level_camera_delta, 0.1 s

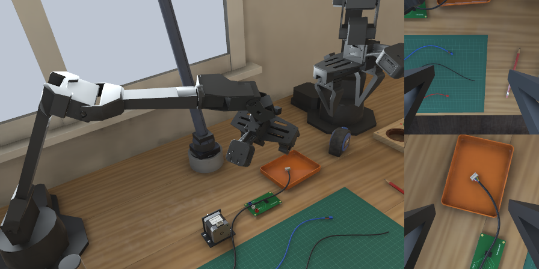R 117 464 626, 29 90 34, 75 0 -66, 66. L 248 331 561, 1 100 0, 91 -1 42, 66. Camera 579, -7 54 84, 99 12 0

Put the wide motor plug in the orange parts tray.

done
